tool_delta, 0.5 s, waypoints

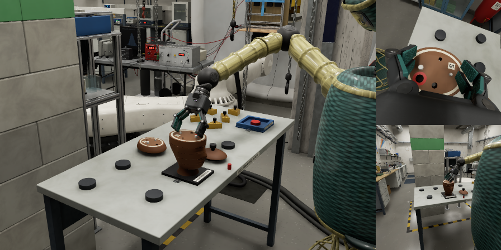R 1 497 1309, -36 76 -54, -84 0 55, 96. Base. Camera 686, 0 34 94, 100 -1 0

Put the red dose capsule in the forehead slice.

R507496483501500499497 B500500500
